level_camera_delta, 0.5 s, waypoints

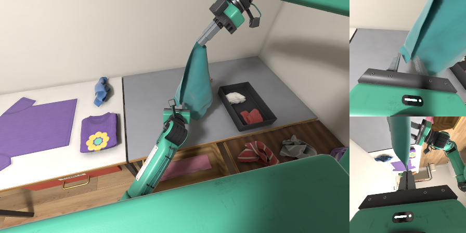R 89 256 492, -66 74 -15, 24 1 -97, 2. L 13 547 464, 6 34 94, 100 0 -6, 41. Base. Head -12 54. Camera 1508, 0 81 59, 100 0 0

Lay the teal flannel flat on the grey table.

R499500499500500500501 L500506518500501500500 B501500500
